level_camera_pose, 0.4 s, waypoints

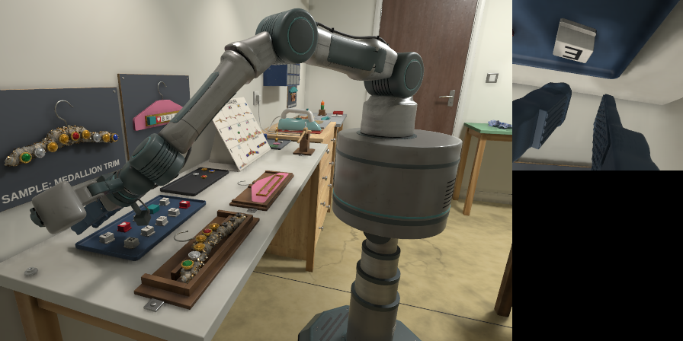R -375 300 590, -77 62 15, -30 -14 -94, 25. Base. Camera 350, 0 29 96, 100 0 0
R406575398423562515470486406025 B500500500

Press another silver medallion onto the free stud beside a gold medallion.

R406575397 B480550501
